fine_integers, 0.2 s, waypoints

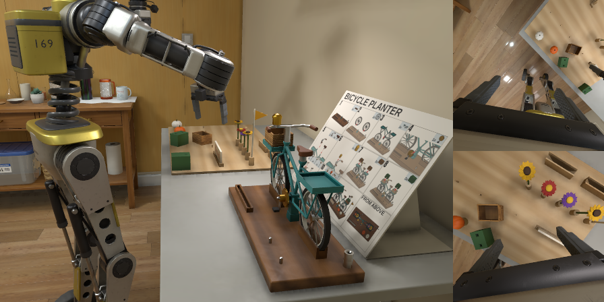R 418 -174 138, 20 5 -98, 21 -98 0, 110. L 354 197 381, 0 0 -100, 0 -100 0, 110. Base. Camera -334 -1144 404, 62 73 -30, 76 -65 1
41822,-17445,13775,-30834,-3254,-3132,11000,35434,19692,38148,-31407,-26,-8,11000,0,0,0

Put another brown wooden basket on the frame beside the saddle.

43284,-12402,12569,-30832,-3014,-3231,11000,35437,19707,38138,-31417,-26,0,11000,-1,-1,-3
